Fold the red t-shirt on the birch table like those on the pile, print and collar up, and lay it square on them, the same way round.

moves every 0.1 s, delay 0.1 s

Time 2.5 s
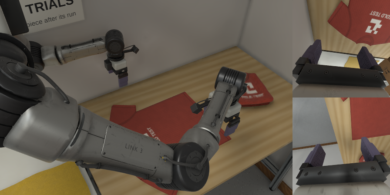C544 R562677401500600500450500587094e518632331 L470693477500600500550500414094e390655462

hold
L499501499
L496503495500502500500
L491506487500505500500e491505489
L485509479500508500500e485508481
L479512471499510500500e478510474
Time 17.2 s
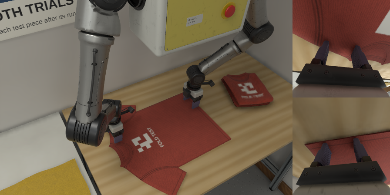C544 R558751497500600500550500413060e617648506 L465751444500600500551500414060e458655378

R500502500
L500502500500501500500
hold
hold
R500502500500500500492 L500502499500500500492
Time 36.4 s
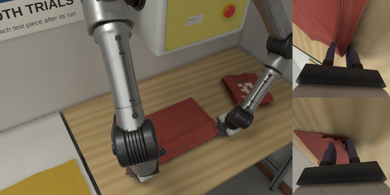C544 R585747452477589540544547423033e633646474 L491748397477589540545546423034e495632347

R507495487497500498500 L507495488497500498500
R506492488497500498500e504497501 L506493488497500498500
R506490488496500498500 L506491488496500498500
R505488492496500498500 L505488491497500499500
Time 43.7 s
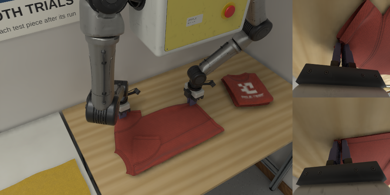C544 R559751497500600501550501413005e616647510 L471751474500600500551500414004e466664404

R503502496 L502502495
hold
hold
hold
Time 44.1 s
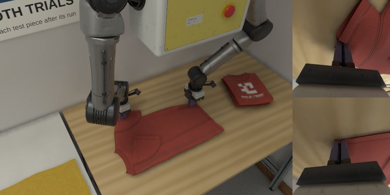C544 R560751496500600501550501413005e616647509 L471751473500600500551500414004e466663403

hold
R502500499501500501500 L501495497501500501500
R502497499502500502500 L501488497503500502500
R502494498503500502500 L502484496504500502500
R501492499504500502500 L502482496504500502500
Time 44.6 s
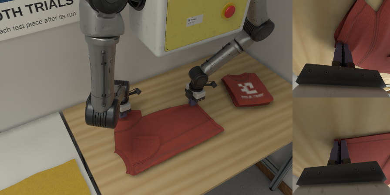C544 R560750496498600502550503413005e618647509 L472748472499600503551503414004e466663400

R501493499505500503500 L503480493505500503500
R501493498506500503500 L505478490505500503500
R502493497506500503500 L508478487506500503500
R502492497506500503500 L509478484506500504500e508491470
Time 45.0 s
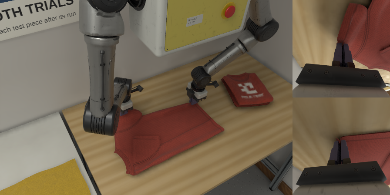C544 R561747495494599510550511414005e621646507 L474739469495599509550511414004e466661392

R503492496507500504500 L512479479506500504500e510489467
R503492495507500504500 L514481475507500504500e510487465
R503493495507500504500 L515483472507500504500e510485463
R503494494508500504500 L517485469507500504500
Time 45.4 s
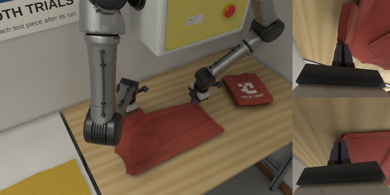C544 R562744493489598519549522415005e625645503 L479731461489598519549522416004e470657379

R504495493508500504500 L519489467508500504500
R504496493508500504500 L520493464508500504500
R504498493508500504500 L520497463508500504500
R504499493507500504500 L520500464508500505500
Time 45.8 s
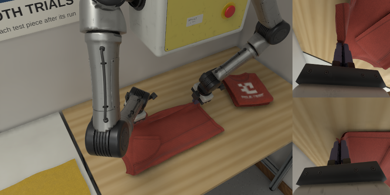C544 R563742491483594529547534418005e629644498 L487726447483594529548533419004e475649364

R504500493507500505500 L520505465507500505500
R503501494507500504500 L519509468507500504500
R503503494506500503500 L516512471506500503500
R502503495504500502500 L514514473504500502500
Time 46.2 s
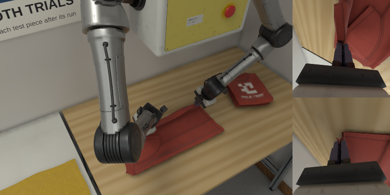C544 R565742488478590538545544422004e631645493 L495729433478590538545544423004e483640353

R503504496502500501500 L512516478
R502505497 L511518482
R501505497 L508518486
R501505497 L506518488
